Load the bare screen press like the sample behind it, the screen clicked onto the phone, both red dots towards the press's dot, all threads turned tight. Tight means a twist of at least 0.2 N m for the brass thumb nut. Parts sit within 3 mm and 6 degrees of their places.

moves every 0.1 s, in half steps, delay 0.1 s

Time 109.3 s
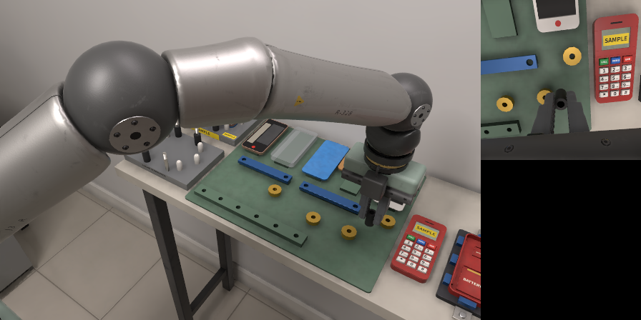C541 R549633367501600500580499440014e472548330

R408478543498508501500
R406482544498510501500
R406486544500510500500
R406486544499510498500
R405488545499510498500
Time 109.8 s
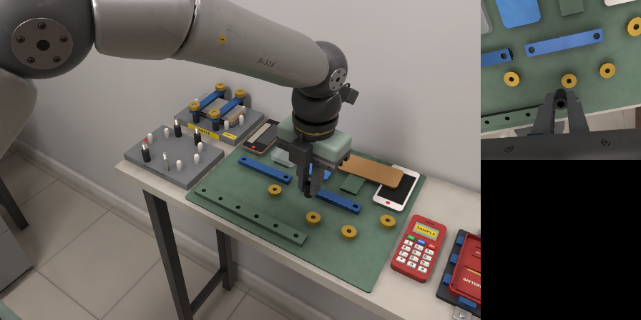C541 R523627379502600499575498433014e456530334

R405492545498508501500e451466510
R406492544498508501500e454470508
R406492544500510500500
R405494545500510500500
R405496545500508500500
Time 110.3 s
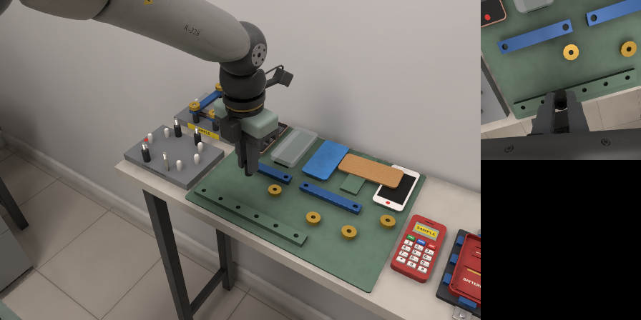C541 R497625391503600498568497427014e442520337

R406496547500508500500
R405496545497510500500
R405498545497510500500
R406502544500508500500
R416502540500508500500
